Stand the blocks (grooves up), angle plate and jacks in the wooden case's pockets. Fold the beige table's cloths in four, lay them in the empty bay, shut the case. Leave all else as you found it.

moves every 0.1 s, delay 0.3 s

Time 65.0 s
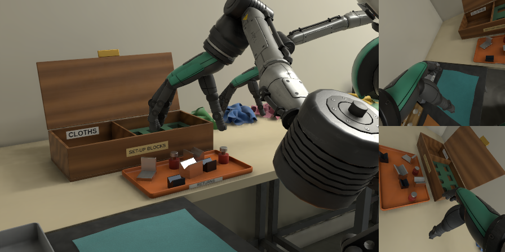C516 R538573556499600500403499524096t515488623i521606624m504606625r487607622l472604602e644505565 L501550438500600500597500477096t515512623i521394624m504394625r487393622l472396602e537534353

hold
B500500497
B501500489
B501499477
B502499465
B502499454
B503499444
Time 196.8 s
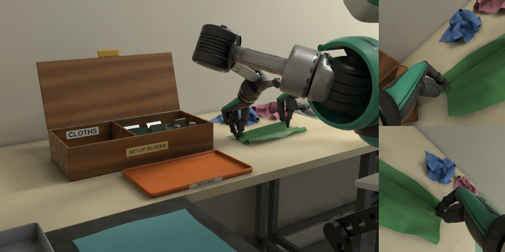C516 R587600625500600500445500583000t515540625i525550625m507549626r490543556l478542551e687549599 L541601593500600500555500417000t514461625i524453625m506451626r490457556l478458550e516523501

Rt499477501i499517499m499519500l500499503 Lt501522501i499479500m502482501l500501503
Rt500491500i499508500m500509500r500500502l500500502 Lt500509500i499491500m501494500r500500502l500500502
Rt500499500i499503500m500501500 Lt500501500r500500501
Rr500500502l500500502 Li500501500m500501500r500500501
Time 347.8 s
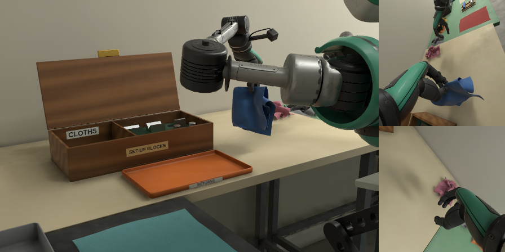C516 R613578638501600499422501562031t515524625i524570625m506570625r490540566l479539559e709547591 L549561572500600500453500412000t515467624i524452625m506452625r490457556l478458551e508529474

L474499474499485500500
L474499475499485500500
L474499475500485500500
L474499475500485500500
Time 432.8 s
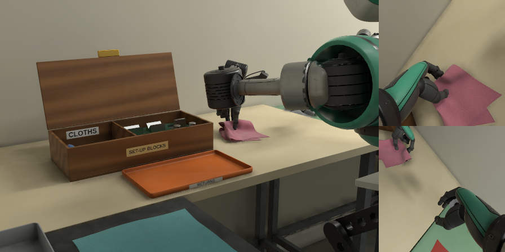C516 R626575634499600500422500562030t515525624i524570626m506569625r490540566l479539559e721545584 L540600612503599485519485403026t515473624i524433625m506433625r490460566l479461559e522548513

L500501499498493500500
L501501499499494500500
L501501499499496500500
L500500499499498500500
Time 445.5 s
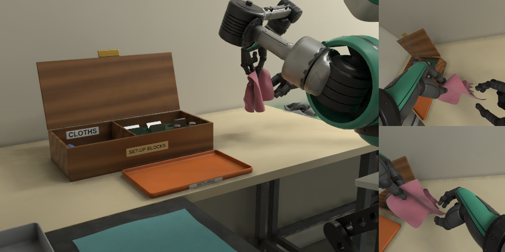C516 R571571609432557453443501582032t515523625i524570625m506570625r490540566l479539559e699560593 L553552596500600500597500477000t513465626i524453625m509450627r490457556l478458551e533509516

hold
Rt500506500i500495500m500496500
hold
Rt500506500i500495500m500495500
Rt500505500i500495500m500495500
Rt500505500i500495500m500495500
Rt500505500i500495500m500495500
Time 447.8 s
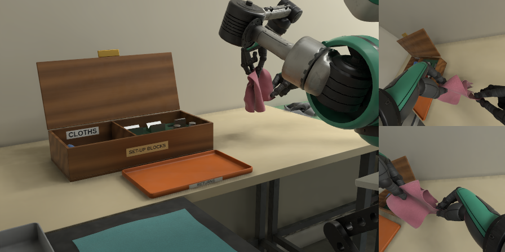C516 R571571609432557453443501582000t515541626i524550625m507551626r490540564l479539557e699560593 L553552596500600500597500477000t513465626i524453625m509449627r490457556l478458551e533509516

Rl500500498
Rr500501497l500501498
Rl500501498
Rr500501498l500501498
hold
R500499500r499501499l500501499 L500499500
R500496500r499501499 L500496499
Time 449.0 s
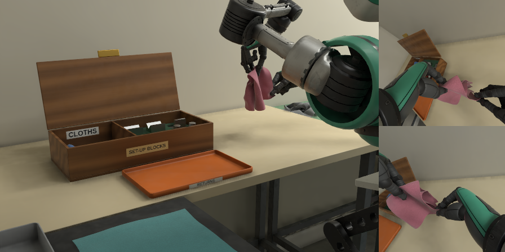C516 R571569609432557453443501582000t515541626i524549625m509551627r490542556l478542551e699559593 L553550595500600500597500477000t513465626i524453625m509449627r490457556l478458551e533508516

R497458498 L497457497e514476492
R498458498 L498458497e515479493
R497457498501500500500 L498457498e516479493
R498458498 L498458498e517481494
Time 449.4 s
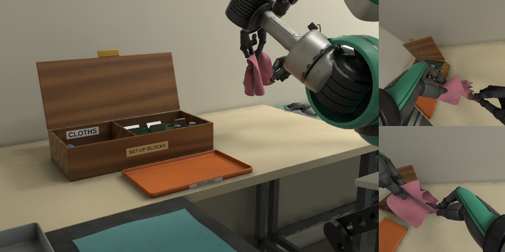C516 R570556608432557453443501582000t515541626i524549625m509551627r490543556l478542551e697556595 L552537595500600500597500477000t513465626i524453625m509449627r490457556l478458551e537499513

R497457498 L497456498e518482495
R498460498 L497459497e516487498
R498464498 L497465498
R498471499 L498472499
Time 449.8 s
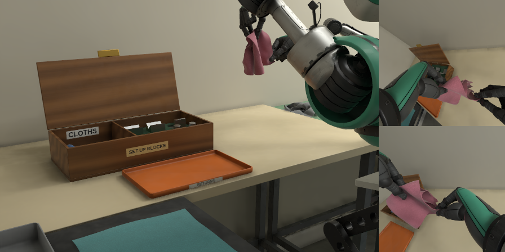C516 R569539608432557453443500582000t515541626i524549625m509551627r490543556l478542551e692550597 L551520594500600500597500477000t513465626i524453625m509449627r490457556l478458551e544490510

R498482499 L499482499
R499489499 L500488500
R500495499
hold
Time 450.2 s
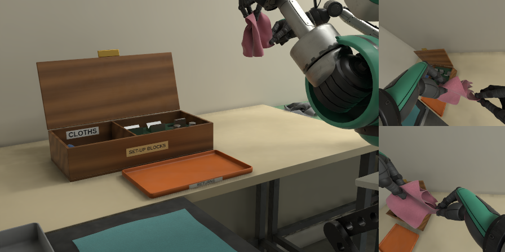C516 R568526607432557453443500582000t515541626i524549625m509551627r490543556l478542551e687544599 L550506594500600500597500477000t513465626i524453625m509449627r490457556l478458551e549486510

hold
hold
Lt504475491i497508496m497510494
Lt503488495i500497500m498500497r500501503l500501501
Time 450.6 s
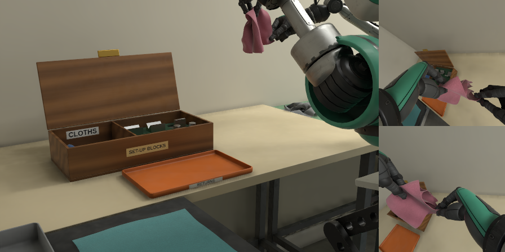C516 R568524607432557453443500582000t515541626i524549625m509551627r490543556l478542551e686543599 L550505594500600500597500477000t513465626i524453625m509449627r490457556l478458551e551486511

Lt502506498i501481502m500485499r500501504l501502506
Lt502515499i500473502m499478500r500502508l501502505
Lt501519500i499476500m498477500r500501504l500501504
Lt500512500i499486498m498488499
Lt500504500i499496499m499496500r500500502l500500502
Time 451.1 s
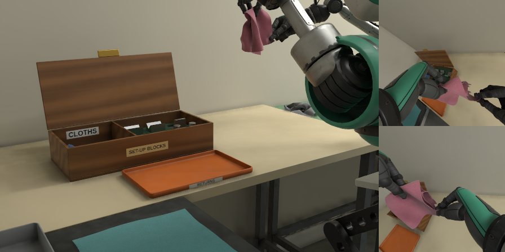C516 R568524607432557453443500582000t515541626i524549625m509551627r490543556l478542551e686543599 L550505594500600500597500477002t514464624i524448626m507446625r490458558l478460553e551486511

hold
Lm500501500
Lr500500502l500500502
hold
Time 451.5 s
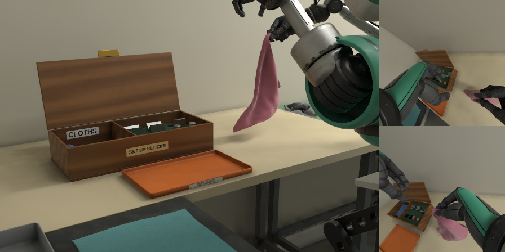C516 R568524607432557453443500582000t515541626i524549625m509551627r490543556l478542551e686543599 L550505594500600500597500477041t515481624i524425625m506425625r490459563l478461557e551486511

Lr500501501
hold
Ll501500500
hold
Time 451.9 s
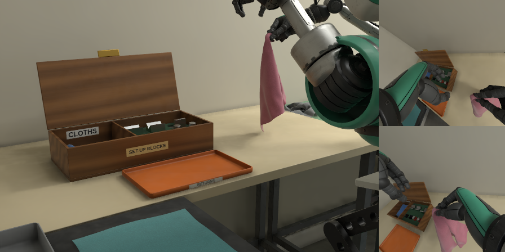C516 R568524607432557453443500582000t515541626i524549625m509551627r490543556l478542551e686543599 L550505594500600500597500477040t515481624i523425626m506426625r490459566l478461559e551486511

hold
hold
R501497501 L497499498500501500500
R502495501 L493499495500502500500
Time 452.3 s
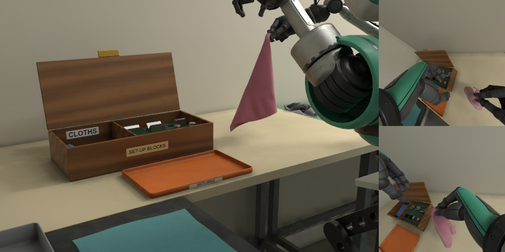C516 R568524607432557453443500582000t515541626i524549625m509551627r490543556l478542551e686543599 L550505594500600500597500477040t515481624i523425626m506426625r490460566l479461560e551486511

R502491501500501499500 L487498491501504500500
R502490501501501498500 L482498488501506500500
R501490500503500495500 L475498484501508500500
R500492499505500493500 L471500482501510499500e473502472
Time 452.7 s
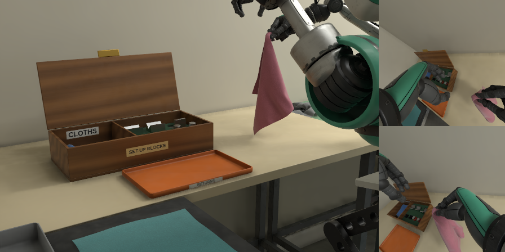C516 R568523607432557453443500582000t515541626i524549625m509551627r490543556l478542551e686542599 L549504593500600500597500476040t515481624i523425626m506426625r490460566l479461560e550486510

R499492498506501492500 L472505482502510498500
R498493499506501491500 L476510485503510497500
R498492498506501491500 L483516489505510495500
R499493499506501491500 L488520492507509494500
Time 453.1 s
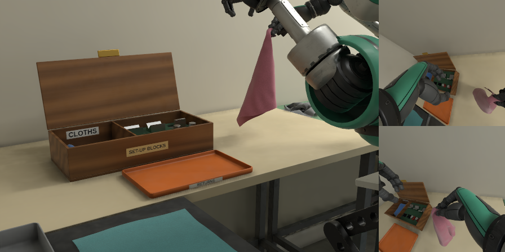C516 R569520607435562456444501583000t515541626i524549626m509551627r490543556l478542551e684539600 L540504587500600501594500466040t515481624i523425626m506426625r490460566l479461560e540486501

R499493499506501492500 L492524493508509493500
R499493499505500491500 L493524494508509493500
R499492498505500491500 L493526495508509493500
R498493498506501491500e489481497 L493526495508509493500e480522474
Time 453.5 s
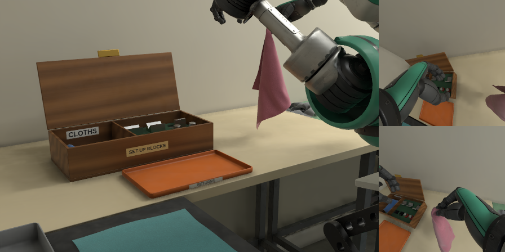C516 R568517607443573462445500584000t515541626i524549626m509551627r490543556l478542551e679533600 L532510583507600507588497453040t515481624i523425626m506426625r490460566l479461560e528492490

R498494499506501492500 L493526494508509493500
R499493499506501492500 L493525494509509493500
R499492499506501492500 L493526495509508492500
R498493498506501491500 L493526495508508492500
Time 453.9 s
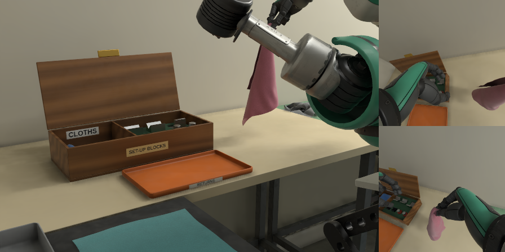C516 R568515607452582468446501584000t515541626i524549626m508551626r490543556l478542551e674526599 L530521581517597516581495442040t515481624i523425626m506426625r490460566l479461560e519501480

R498493498506500491500 L493526495508509493500
R499493499506500491500 L493526495508509493500
R499493499506501492500 L493526495509509493500
R499493498505501492500 L493526495509509493500
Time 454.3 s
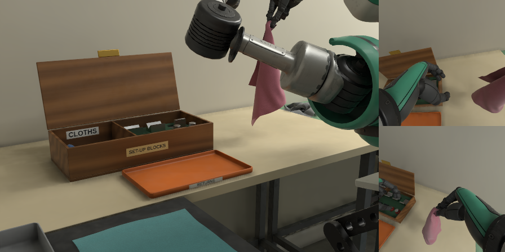C516 R568513607462589476447500585000t515541626i524549625m508551626r490543556l478542551e669520598 L528531579530592525573495432040t515481624i523425626m506426625r490460566l479461560e512511470

R498493498505501491500 L493527495508509493500
R498494498506501491500 L492526495508508493500
R498495499505501493500 L493523495507507494500
R499496499504500495500 L495518496506506495500
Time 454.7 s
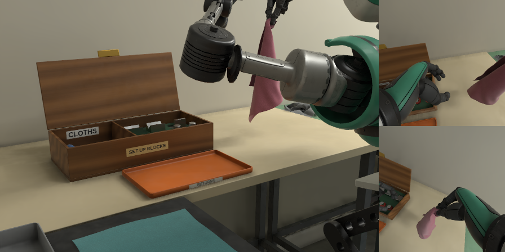C516 R568510607472595483447500585000t515541626i524549625m508551626r490543556l478542551e664514595 L526541578542586530563497422040t515481624i523425626m506426625r490460566l479461560e509522461

R500497499503500496500 L498512498504504497500
R501497500 L499507499502502498500
L500503500501501499500
L499501500
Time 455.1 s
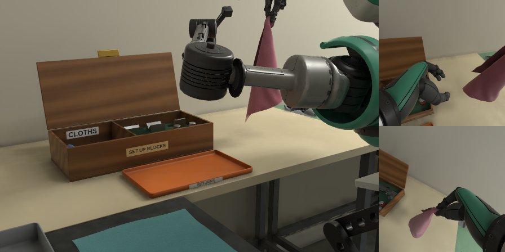C516 R567508606482598489448500585000t515541626i524549625m508551626r490543556l478542551e659510593 L524550576552578533554499416040t515481624i523425626m506426625r490460566l479461560e509529455

hold
hold
hold
hold
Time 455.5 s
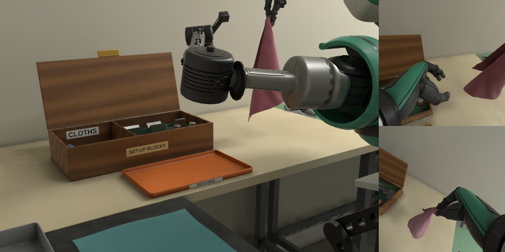C516 R567508606484598491448500585000t515541626i524549625m508551626r490543556l478542551e659509592 L524552576555577534552500415040t515481624i523425626m506426625r490460566l479461560e509530454

hold
hold
hold
hold
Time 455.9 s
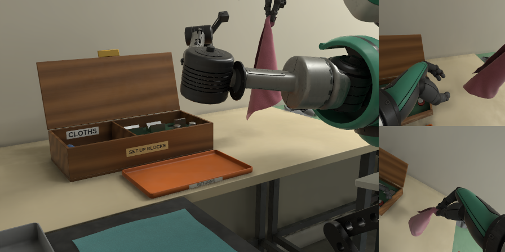C516 R567508606484598491448500585000t515541626i524549625m508551626r490543556l478542551e659509592 L523552576555577534552500415040t515481624i523425626m506426625r490460566l479461560e509530454

hold
hold
hold
hold
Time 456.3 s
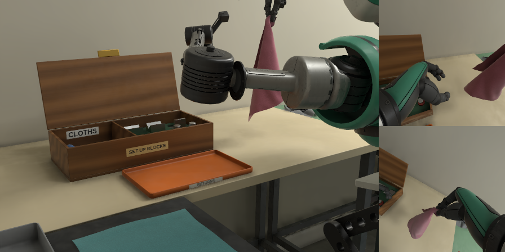C516 R567508606484598491448500585000t515541626i524549625m508551626r490543556l478542551e659509592 L523552576555577534552500415040t515481624i523425626m506426625r490460566l479461560e509530454

hold
hold
hold
hold
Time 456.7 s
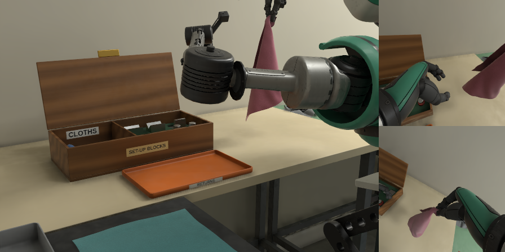C516 R567508606484598491448500585000t515541626i524549625m508551626r490543556l478542551e659509592 L523552576555577534552500415040t515481624i523425626m506426625r490460566l479461560e509530454

hold
hold
hold
hold
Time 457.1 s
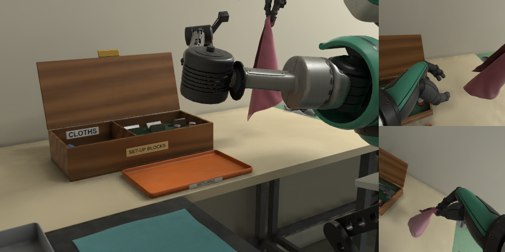C516 R567508606484598491448500585000t515541626i524549625m508551626r490543556l478542551e659509592 L523552576555577534552500415040t515481624i523425626m506426625r490460566l479461560e509530454

hold
hold
hold
hold
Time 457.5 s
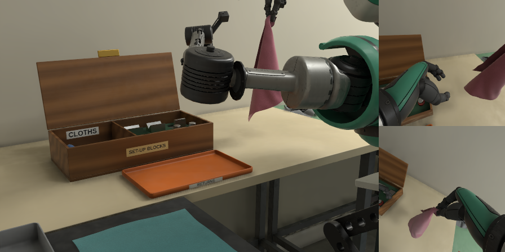C516 R567508606484598491448500585000t515541626i524549625m508551626r490543556l478542551e659509592 L523552576555577534552500415040t515481624i523425626m506426625r490460566l479461560e509530454

hold
hold
hold
hold
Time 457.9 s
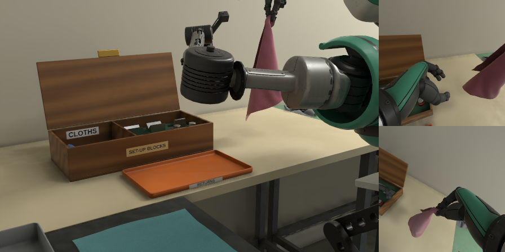C516 R567508606484598491448500585000t515541626i524549625m508551626r490543556l478542551e659509592 L523552576555577534552500415040t515481624i523425626m506426625r490460566l479461560e509530454

hold
hold
hold
hold
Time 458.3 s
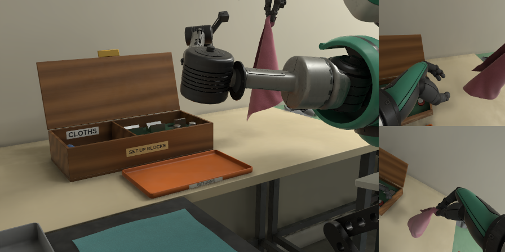C516 R567508606484598491448500585000t515541626i524549625m508551626r490543556l478542551e659509592 L523552576555577534552500415040t515481624i523425626m506426625r490460566l479461560e509530454

hold
hold
hold
hold
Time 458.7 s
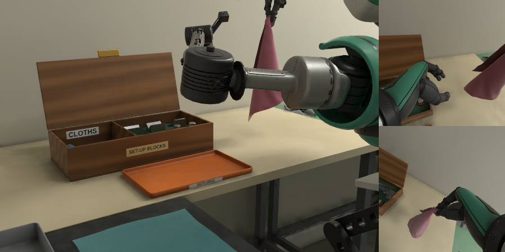C516 R567508606484598491448500585000t515541626i524549625m508551626r490543556l478542551e659509592 L523552576555577534552500415040t515481624i523425626m506426625r490460566l479461560e509530454

hold
hold
hold
L502500501500500499500t500498500i500502500m500502500
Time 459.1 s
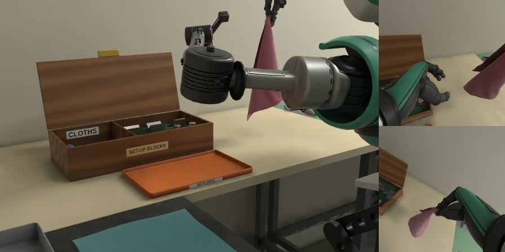C516 R567508606484598491448500585000t515541626i524549625m508551626r490543556l478542551e659509592 L523552576555577534552500415040t515481624i523425626m506426625r490460566l479461560e509530454

L503500503501500498500t500495500i500503500
L505501508502500496500t500498500i500502500e499497504
L508502512504500495500t500494499i500504499m500502499l500500499e498497506
L511503516505500493500t500501500i501500500m501500500l500501500
R500501500 L513504519505500491500l500501500
L513503521506500490500m500499501l500500501
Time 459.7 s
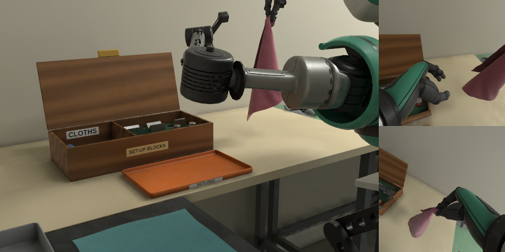C516 R567508606484598491448500585000t515541626i524549625m508551626r490543556l478542551e659509592 L524552577557575535552500415035t515478624i523428626m506428625r490460566l479461560e509530455

L514504522506500490500i500499500
L514505521507499490500l500499500
L515504521507499490500
L515504521506500491500
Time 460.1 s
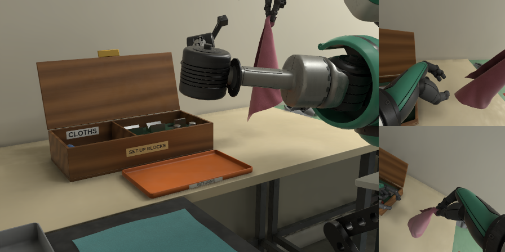C516 R567508606484598491448500585000t515541626i524549625m508551626r490543556l478542551e659509592 L530553585565565539552500415035t515478624i524428626m507428625r490460566l479462560e508530460

L514504521506500491500
L512504519505500492500
L510504515505499493500
L507501510503499495500
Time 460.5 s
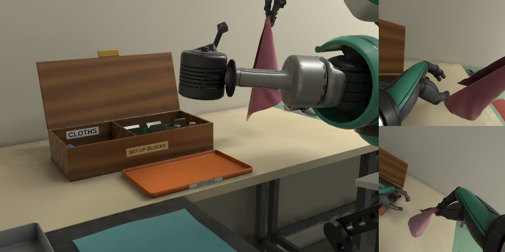C516 R567508606484598491448499585000t515541626i524549625m508551626r490543556l478542551e659509592 L536555594573552544552500415036t515478624i524428625m506427625r490460566l479461560e508532466

L504501505502499497500
hold
hold
hold
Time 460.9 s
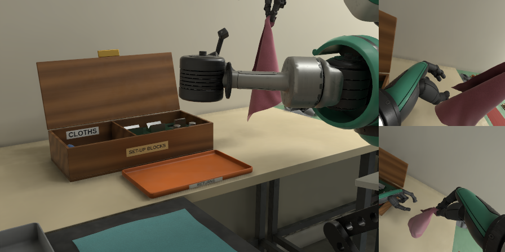C516 R567508606484598491448500585000t515541626i524549625m508551626r490543556l478542551e659509592 L540556600577542548552500415036t515478624i524428625m506427625r490460566l479461560e507535472

hold
hold
L502500501t500499500i500502500m500502500e500498501
L504500502t500498500m500501500e500497502
L507501504t501491499i499504499m500504499r500499499l500500499e501495506
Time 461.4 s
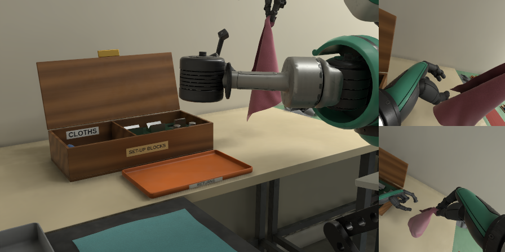C516 R567508606484598491448500585000t515541626i524549625m508551626r490543556l478542551e659509592 L541556601577541548553500415036t515478624i524428625m506427625r490460566l479461560e507535472

L509502506t500499500i500501500m500501500r500499500l500501500e501495508
L513503508t500493499i499504499m500504499r500500499l500500499e501494509
L516506509t499502500i500501500m500501500r500500501l501500500e502491514
L518503510t500496500i500501500m500502500e503487515
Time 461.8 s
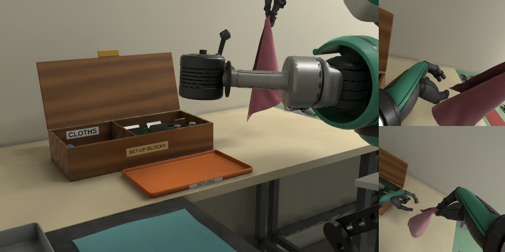C516 R567508606484598491448500585000t515541626i524549625m508551626r490543556l478542551e659509592 L543556602578541548553500415028t516474624i523431625m506430625r490460565l479461559e507534473

L517503510t500503501m500500501l500500501e504485516
L516504508500501500500e504487515
L512502507e504485511
L508502505500500500500e503489507
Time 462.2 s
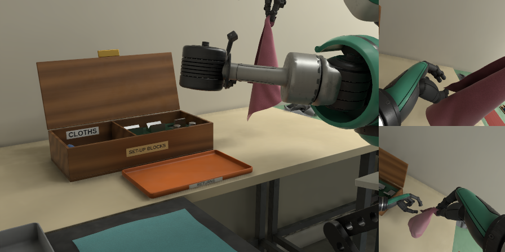C516 R567508606484598491448500585000t515541626i524549625m508551626r490543556l478542551e659508592 L549558606578541548553500415025t515472624i523432625m506432625r490460566l479461559e508530478

L504501503
L502500501
hold
hold
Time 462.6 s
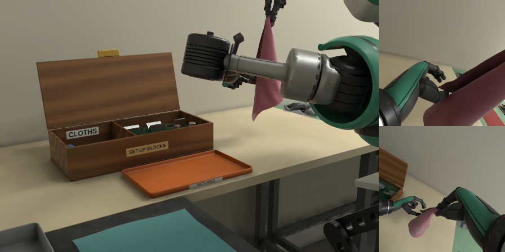C516 R567508606484598491448500585000t515541626i524549625m508551626r490543556l478542551e659509592 L553559608578541548552500415028t515475625i524432625m506432626r490460566l478461560e510526483

hold
hold
hold
hold
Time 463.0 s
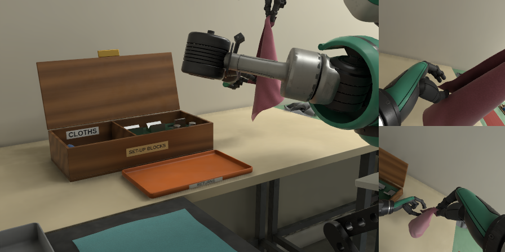C516 R567508606484598491448500585000t515541626i524549625m508551626r490543556l478542551e659509592 L553559608578541548552500415028t515475625i524432625m506432626r490460566l478461560e510525483

hold
hold
hold
hold
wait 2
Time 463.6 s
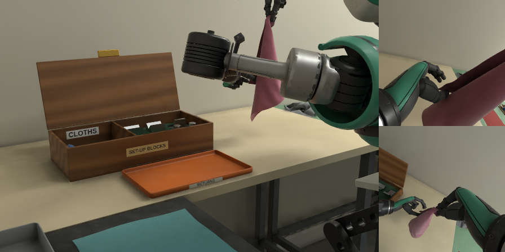C516 R567508606484598491448500585000t515541626i524549625m508551626r490543556l478542551e659509592 L553559608578541548552500415028t515475625i524432625m506432626r490460566l478461560e510525483

hold
Lt500494500i500504501m500506500
hold
Lt500494500i500505500m500506500
Lt500495500i500507500m500506500
Lt500495500i500507500m500506500
Lt500495500i500506500m500506500
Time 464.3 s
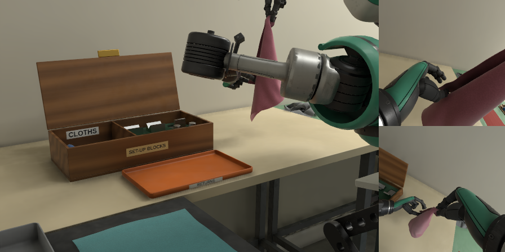C516 R567508606484598491448500585000t515541626i524549625m508551626r490543556l478542551e659509592 L553559608578541548552500415020t515471625i524435626m506436626r490460566l478461560e510525483

Lt500495499i500507499m500506499
Lt500495500i500507500m500506500
Lt500495500i500506500m500506500
Li500507499m500505500
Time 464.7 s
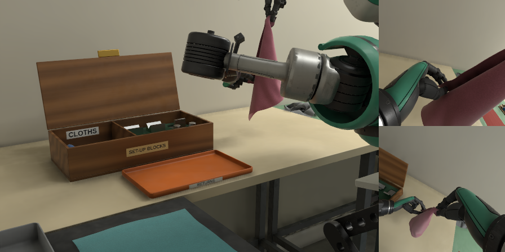C516 R567508606484598491448500585000t515541626i524549625m508551626r490543556l478542551e659509592 L553559608578541548552500415007t515465625i524442626m506443626r490460566l478461560e510525483

Lt500494500i500506498m500506499
Lt500492499
Lt500493498i499503499m500503498
Lt501488496i497506498m499506497r500500499l501500499
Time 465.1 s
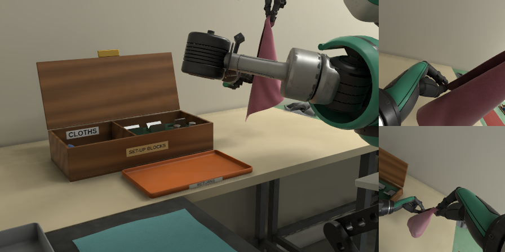C516 R567508606484598491448500585000t515541626i524549626m508551626r490543556l478542551e659509592 L553559608578541548552500415000t515462625i524448626m506449626r490460566l478461560e510525483

Lt502482493i496509496m499509495r500500497l501500497
Lt502480492i496510496m499510495
Lr500500497l501500497
Lr500500497l501500497
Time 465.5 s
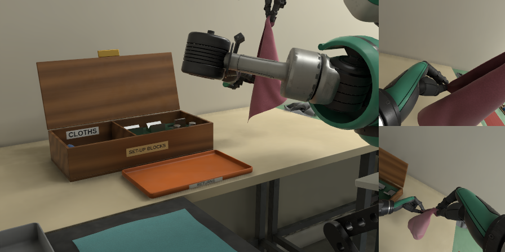C516 R567508606484598491448500585000t515541626i524550626m508551626r490543556l478542551e659509592 L553559608578541548552500415000t515461626i525450626m507450626r490460566l479461560e510525483

hold
Lr500500497l500500498
Lr500500497l500500498
Ll500500498
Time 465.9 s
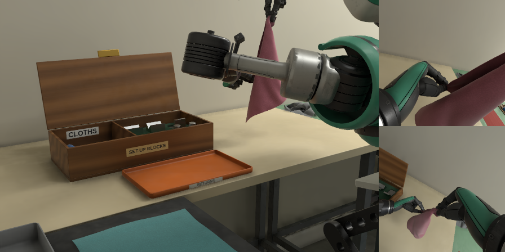C516 R567508606484598491448500585000t515541626i524550626m508551626r490543556l478542551e659509592 L553559608578541548552500415000t515461625i524451625m508451626r490460562l479461556e510525483

Lr499499497l500499498
hold
Ll500499499
Lr500499499l500499499
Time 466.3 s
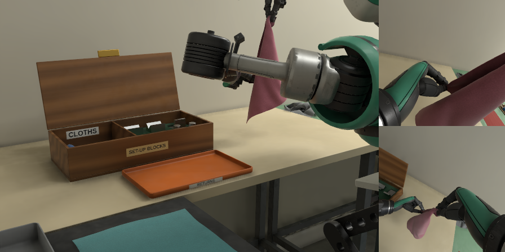C516 R567508606484598491448500585000t515541626i524550626m508551626r490543556l478542551e659509592 L553559608578541548552500415000t515461625i524451625m508451626r491460559l479461553e510525483

hold
Lr500498499l500499499
R501499500 L500499499
R502500500 L499499498499500501500
R505500501500500499500 L498498497498500503500
R508501503 L497497495497500505500
R511501504 L496494493496500508500
